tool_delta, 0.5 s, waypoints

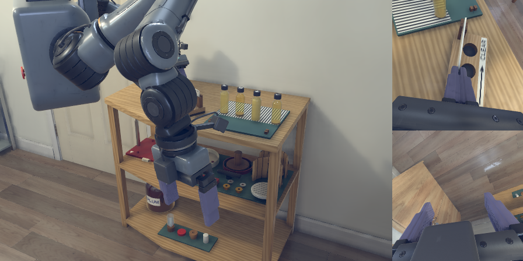R -17 426 568, 14 99 1, -70 9 71, 94. L -61 557 1635, 34 77 -54, -84 0 -54, 2. Base. Camera 659, -1 44 90, 100 2 0

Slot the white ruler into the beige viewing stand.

L492500510500500500498 B500500500
